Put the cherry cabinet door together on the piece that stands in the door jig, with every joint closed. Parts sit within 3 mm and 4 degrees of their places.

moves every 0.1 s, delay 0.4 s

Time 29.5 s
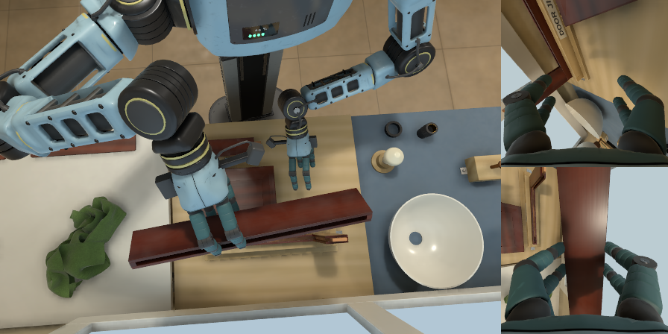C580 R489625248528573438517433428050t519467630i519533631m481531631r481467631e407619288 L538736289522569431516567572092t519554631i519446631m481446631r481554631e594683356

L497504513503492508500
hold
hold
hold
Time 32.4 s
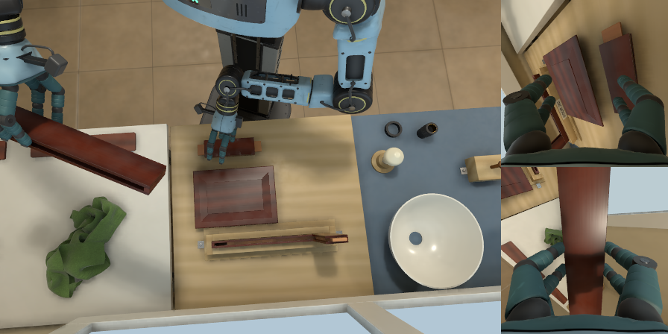C580 R412625287490573433475433430050t519467630i519533631m481531631r481467631e364619365 L477740307484579441525561575092t519554631i519446631m481446631r481554631e561685329

L502503505503497502500
L504507508507493503500
L507511512510490505500
L507514514513487506500
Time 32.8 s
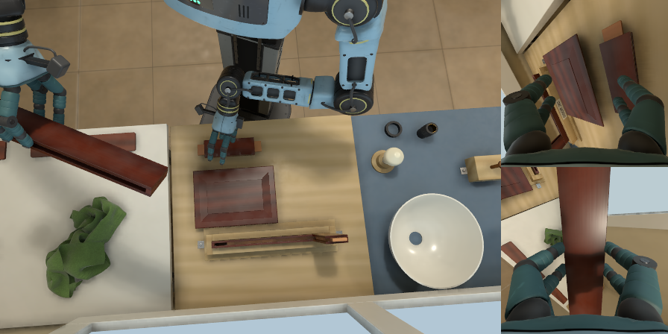C580 R412625287490573433475433430050t519467630i519533631m481531631r481467631e364619365 L478740307484579441525561576092t519554631i519446631m481446631r481554631e562685329

L508515517514486507500
L507515516514486507500
L506511513510490505500
hold
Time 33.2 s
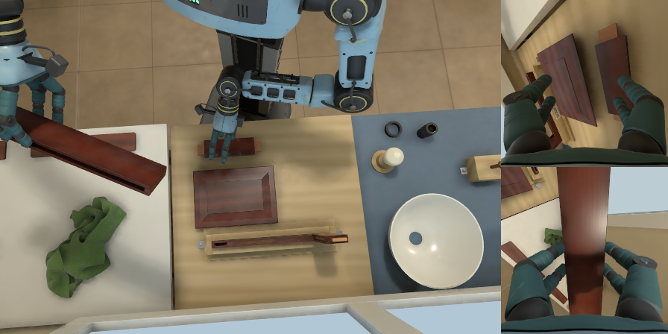C580 R412625287490573433475433430050t519467630i519533631m481531631r481467631e364619365 L479742309486583447517555582092t519554631i519446631m481446631r481554631e562686332

hold
hold
hold
L502506501506497502500t500495500i500505500m500505500r500495500
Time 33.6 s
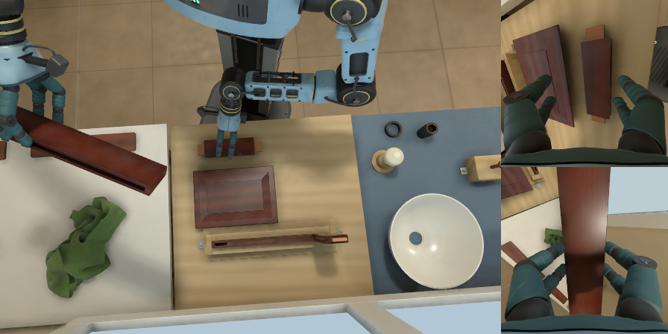C580 R412625287490573433475433430050t519467630i519533631m481531631r481467631e364619365 L481747314486589457501544590092t519554631i519446631m481446631r481554631e564686335

L504512502512495504500
L504518499517495504500t500495500i500505500r500495500
L504520495519497503500t500495500i500505500m500505500r500495500
L503520492519499501500t500495500i500505500m500505500r500495500
L501518492518500501500t500495500i500505500m500505500r500495500e497497484
